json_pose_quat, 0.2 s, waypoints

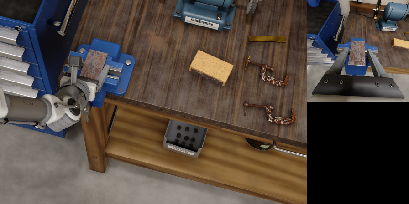R 648 -11 139, 82 0 -57, 0 -100 0, 59. Camera 56 -249 1262, 43 5 -90, 24 -97 6
{"arm": {"position": [0.648, -0.011, 0.139], "rotation": [0.001, -0.886, -0.001, -0.464], "gripper": 0.059}}

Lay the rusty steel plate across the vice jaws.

{"arm": {"position": [0.648, -0.011, 0.143], "rotation": [-0.001, -0.887, 0.000, -0.462], "gripper": 0.070}}
